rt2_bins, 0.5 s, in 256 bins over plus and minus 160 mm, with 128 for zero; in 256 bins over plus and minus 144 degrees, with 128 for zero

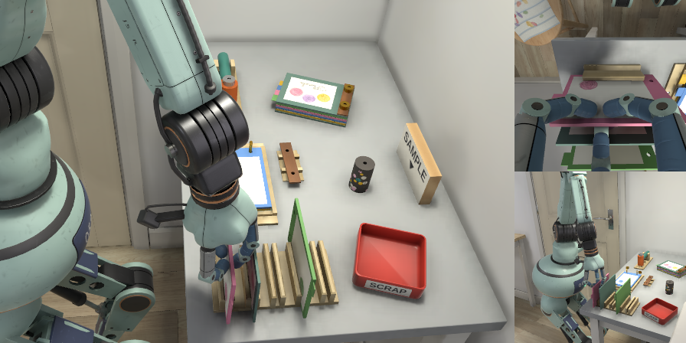R 271 -204 892, 14 0 -99, 51 86 7, 7, tips 0 -13 133, 11 6 133, -7 6 150. Base. Camera 199 -667 1558, 15 68 -72, 99 -14 7

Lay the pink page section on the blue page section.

0 128 130 150 128 123 128 255 128 128 128 128 128 128 128 128 128 128 128 128
